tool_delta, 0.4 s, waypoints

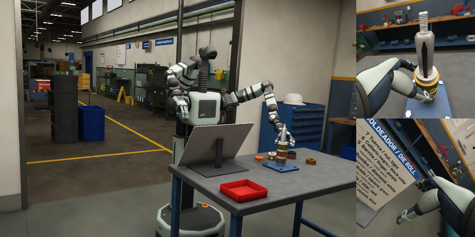R 33 251 1618, 0 100 0, 49 0 -87, 81, tips 13 -10 103, 18 89 104, 3 90 105, -11 90 102. L 648 406 1731, -32 77 -55, -86 0 50, 77, tips 13 5 104, 20 -84 105, 5 -84 105, -8 -34 55. Base. Camera 546, 1 16 99, 100 -5 0

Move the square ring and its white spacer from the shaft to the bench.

R500500500 L511500514500500500499t500500500i500500500m500500500r500500500 B500500500
